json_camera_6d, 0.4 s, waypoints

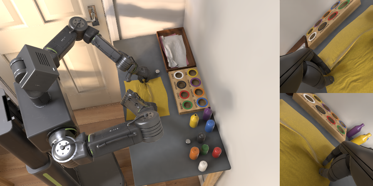R 55 102 1460, 5 52 85, 99 -15 3, 2, tips 13 29 104, 13 50 104, 5 36 61, -8 34 54, -18 33 49. L 28 -65 1563, 5 52 85, -99 15 -3, 1, tips 13 -27 104, 14 -46 105, 6 -36 62, -8 -34 55, -17 -33 49. Base. Camera 1311, -6 -52 -85
{"right": {"position": [0.055, 0.102, 1.460], "rotation": [-0.147, -0.840, 0.522, 0.988, -0.152, 0.033], "gripper": 0.002, "thumb": [0.013, 0.029, 0.104], "index": [0.013, 0.050, 0.104], "middle": [0.005, 0.036, 0.061], "ring": [-0.008, 0.034, 0.054], "little": [-0.018, 0.033, 0.049]}, "left": {"position": [0.028, -0.065, 1.563], "rotation": [0.146, 0.839, -0.524, -0.988, 0.151, -0.034], "gripper": 0.001, "thumb": [0.013, -0.027, 0.104], "index": [0.014, -0.046, 0.105], "middle": [0.006, -0.036, 0.062], "ring": [-0.008, -0.034, 0.055], "little": [-0.017, -0.033, 0.049]}, "base": [0.000, 0.000, 0.000]}

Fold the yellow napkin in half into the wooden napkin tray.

{"right": {"position": [0.055, 0.101, 1.459], "rotation": [-0.145, -0.840, 0.524, 0.988, -0.155, 0.025], "gripper": 0.012, "thumb": [0.013, 0.021, 0.104], "index": [0.012, 0.058, 0.105], "middle": [0.005, 0.036, 0.061], "ring": [-0.008, 0.034, 0.055], "little": [-0.018, 0.033, 0.050]}, "left": {"position": [0.028, -0.065, 1.564], "rotation": [0.147, 0.840, -0.522, -0.987, 0.157, -0.025], "gripper": 0.004, "thumb": [0.013, -0.027, 0.104], "index": [0.014, -0.048, 0.106], "middle": [0.006, -0.036, 0.062], "ring": [-0.008, -0.034, 0.054], "little": [-0.017, -0.033, 0.049]}, "base": [0.000, 0.000, 0.001]}
